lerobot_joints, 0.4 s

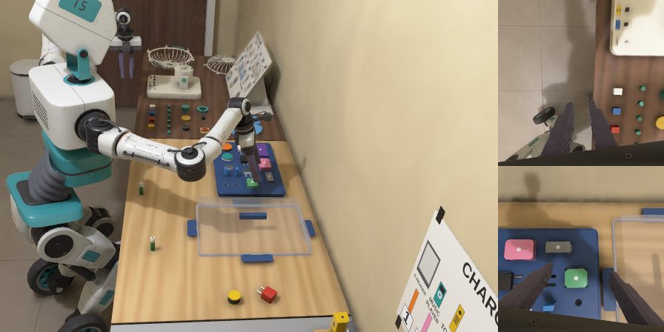R joints 90 60 -77 93 -107 94 66, 549 -404 101, 28 -18 -94, -58 -81 -2, 100. L joints 138 71 -120 103 -73 102 102, 400 400 162, 0 0 -100, 95 -31 0, 26. Torso joints 208. Base. Camera -403 -1572 1091, 52 66 -55, 82 -56 10
{"right_j1.pos": 89.8, "right_j2.pos": 60.3, "right_j3.pos": -76.7, "right_j4.pos": 93.3, "right_j5.pos": -107.0, "right_j6.pos": 94.5, "right_j7.pos": 66.2, "right_grip.pos": 78, "left_j1.pos": 137.7, "left_j2.pos": 71.1, "left_j3.pos": -120.1, "left_j4.pos": 103.1, "left_j5.pos": -72.7, "left_j6.pos": 101.7, "left_j7.pos": 102.0, "left_grip.pos": 20, "t1.pos": 208.3, "forward.pos": 0.0, "left.pos": 0.0, "turn_left.pos": 0.0}

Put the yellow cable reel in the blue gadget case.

{"right_j1.pos": 87.9, "right_j2.pos": 78.4, "right_j3.pos": -73.9, "right_j4.pos": 99.6, "right_j5.pos": -102.5, "right_j6.pos": 95.0, "right_j7.pos": 60.9, "right_grip.pos": 78, "left_j1.pos": 137.7, "left_j2.pos": 71.0, "left_j3.pos": -120.1, "left_j4.pos": 103.2, "left_j5.pos": -72.7, "left_j6.pos": 101.7, "left_j7.pos": 102.0, "left_grip.pos": 20, "t1.pos": 208.3, "forward.pos": -0.1, "left.pos": -0.1, "turn_left.pos": 0.0}
